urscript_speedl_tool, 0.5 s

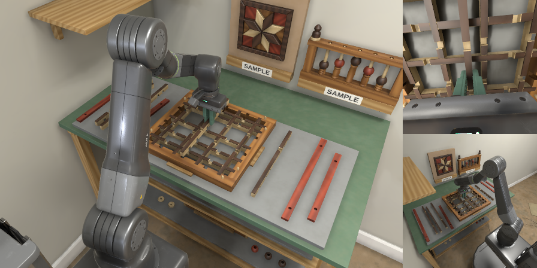R 21 768 872, 1 100 2, -85 0 52, 11. Base. Camera 1661, -1 69 72, 100 1 0

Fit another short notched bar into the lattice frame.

speedl(in_tool([0.000, -0.002, 0.008, 0.00, 0.00, 0.00]), a=5)
rq_move(255)
set_base([0.000, 0.000, 0.000])
